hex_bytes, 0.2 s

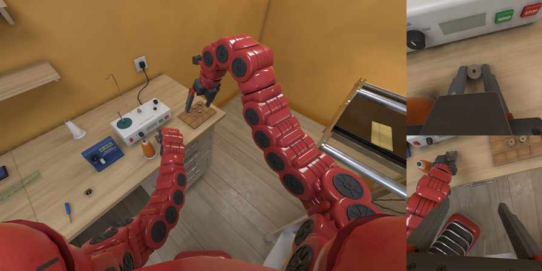R -21 445 490, -27 94 19, 86 15 48, 80. L -239 735 569, -40 74 54, 80 0 60, 25. Camera 752, 0 79 62, 100 0 0

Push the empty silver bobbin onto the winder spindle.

8008008008008008000008048057F7800800800FE8
